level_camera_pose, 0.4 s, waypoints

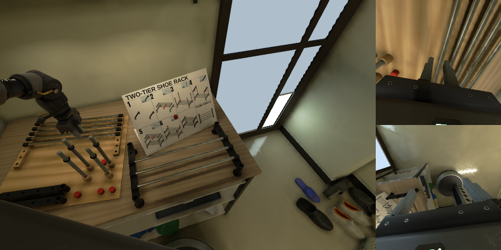R 482 312 154, 0 100 0, 34 0 -94, 110. L -511 627 483, 1 100 0, -16 1 99, 24. Head 13 49. Camera 706, 0 76 65, 100 0 0
R621578289500600500534500406110 L372657371501600500484501599024 E500500

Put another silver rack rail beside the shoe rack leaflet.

L358662372500600500485500599024
